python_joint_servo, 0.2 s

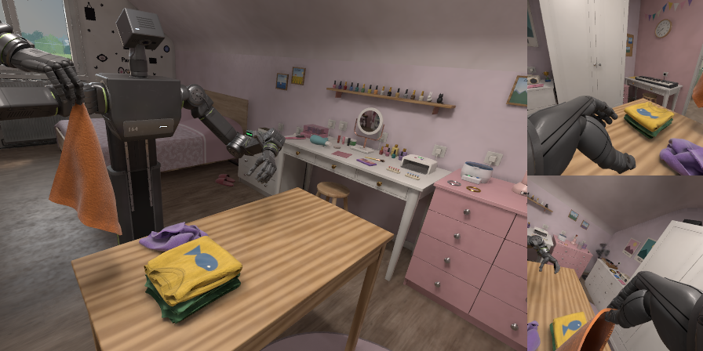R joints 81 72 -43 100 115 -71 -7, 490 -282 1283, 15 40 -91, 71 59 38, 0, tips 11 31 105, 14 42 105, 4 43 107, -10 38 102, -23 39 92. L joints 18 39 -3 102 85 -67 9, 522 210 1011, -7 -72 -70, -95 26 -17, 60, tips 12 -3 105, 18 -75 106, 3 -75 105, -11 -76 102, -23 -75 92. Torso joints 763. Base. Camera 1216 -398 1387, -67 64 -37, 66 75 8
right.servo_j([1.410, 1.265, -0.758, 1.737, 2.016, -1.238, -0.116])
right.gripper.move(0.000)
right.move_thumb(0.011, 0.031, 0.105)
right.move_index(0.014, 0.042, 0.105)
right.move_middle(0.004, 0.043, 0.107)
right.move_ring(-0.010, 0.038, 0.102)
right.move_little(-0.023, 0.039, 0.092)
left.servo_j([0.315, 0.678, -0.049, 1.786, 1.476, -1.169, 0.153])
left.gripper.move(0.060)
left.move_thumb(0.012, -0.003, 0.105)
left.move_index(0.018, -0.075, 0.106)
left.move_middle(0.003, -0.075, 0.105)
left.move_ring(-0.011, -0.076, 0.102)
left.move_little(-0.023, -0.075, 0.092)
torso.move(0.763)
base.move(0.000, 0.000, 0.000)

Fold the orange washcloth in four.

right.servo_j([1.415, 1.258, -0.761, 1.741, 2.007, -1.239, -0.105])
right.move_thumb(0.015, 0.050, 0.098)
right.move_index(0.016, 0.031, 0.101)
right.move_middle(0.004, 0.036, 0.104)
left.servo_j([0.313, 0.678, -0.045, 1.778, 1.483, -1.170, 0.143])
left.move_thumb(0.012, -0.003, 0.104)
left.move_middle(0.003, -0.076, 0.105)
left.move_little(-0.023, -0.078, 0.090)
base.move(0.001, 0.009, 0.000)
